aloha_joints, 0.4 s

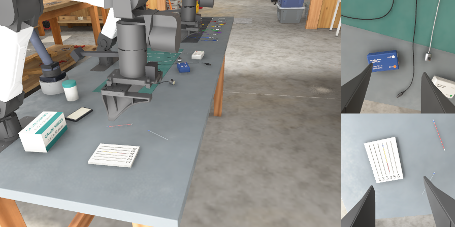R joints 1 29 70 85 90 -4, 399 -298 115, -7 0 -100, -8 100 0, 75. L joints 0 29 72 83 89 3, 399 296 109, -6 -2 -100, -6 100 -2, 75. Camera 666 -791 403, -24 84 -49, 97 25 -5
[-0.005, 0.499, 1.262, 1.446, 1.548, 0.051, 1.00, 0.015, 0.508, 1.223, 1.481, 1.572, -0.062, 1.00]

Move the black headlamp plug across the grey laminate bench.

[-0.008, 0.521, 1.244, 1.427, 1.545, 0.002, 0.68, 0.015, 0.508, 1.223, 1.481, 1.572, -0.062, 1.00]
